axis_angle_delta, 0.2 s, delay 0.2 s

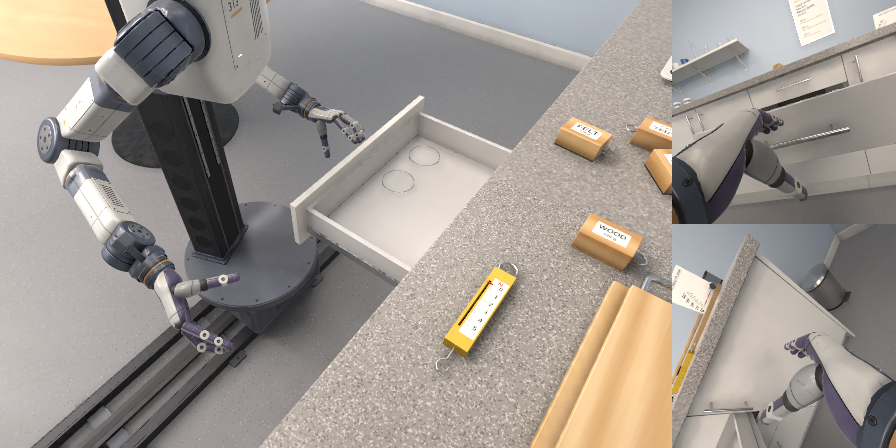R 286 -500 183, 95 30 -14, 22 -89 -39, 96, tips 15 -12 123, 21 106 124, 4 106 125, -13 107 122, -28 104 102. L 284 142 44, 56 -49 -67, -75 5 -66, 96, tips 15 12 123, 21 -106 124, 4 -106 125, -13 -107 122, -28 -104 102. Base. Camera 603 -830 880, -22 62 -75, 95 31 -2

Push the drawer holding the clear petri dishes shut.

right position: 0.0 0.0 0.0
left position: 0.9 -0.4 -0.2; rotation: 0.97 -0.07 -0.23 0.2
base: 0.0 0.0 0.0
